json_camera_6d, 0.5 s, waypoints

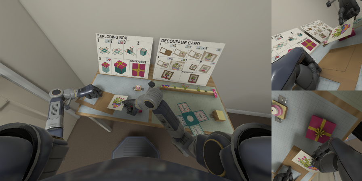R -69 77 549, -87 -7 48, 33 63 70, 0, tips 15 40 125, 24 53 126, 6 52 126, -10 41 61, -21 40 55. L -257 37 658, 57 33 75, -72 65 25, 0, tips 21 -44 80, 18 -46 124, 6 -44 74, -10 -40 66, -22 -38 60. Base. Head 0 56. Camera 581, 0 -56 -83
{"right": {"position": [-0.069, 0.077, 0.549], "rotation": [0.352, -0.775, 0.525, 0.334, 0.628, 0.703], "gripper": 0.000, "thumb": [0.015, 0.040, 0.125], "index": [0.024, 0.053, 0.126], "middle": [0.006, 0.052, 0.126], "ring": [-0.010, 0.041, 0.061], "little": [-0.021, 0.040, 0.055]}, "left": {"position": [-0.257, 0.037, 0.658], "rotation": [0.401, 0.687, -0.606, -0.720, 0.645, 0.254], "gripper": 0.000, "thumb": [0.021, -0.044, 0.080], "index": [0.018, -0.046, 0.124], "middle": [0.006, -0.044, 0.074], "ring": [-0.010, -0.040, 0.066], "little": [-0.022, -0.038, 0.060]}, "base": [0.000, 0.000, 0.000], "head": [0.000, 0.977]}

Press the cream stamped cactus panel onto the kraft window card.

{"right": {"position": [-0.069, 0.078, 0.549], "rotation": [0.352, -0.775, 0.525, 0.334, 0.628, 0.703], "gripper": 0.000, "thumb": [0.015, 0.046, 0.123], "index": [0.023, 0.051, 0.125], "middle": [0.006, 0.050, 0.124], "ring": [-0.010, 0.041, 0.061], "little": [-0.021, 0.040, 0.055]}, "left": {"position": [-0.260, 0.029, 0.631], "rotation": [0.372, 0.637, -0.675, -0.832, 0.552, 0.062], "gripper": 0.000, "thumb": [0.021, -0.044, 0.081], "index": [0.017, -0.047, 0.124], "middle": [0.006, -0.044, 0.074], "ring": [-0.010, -0.040, 0.066], "little": [-0.022, -0.038, 0.060]}, "base": [0.000, 0.000, 0.000], "head": [0.000, 0.977]}
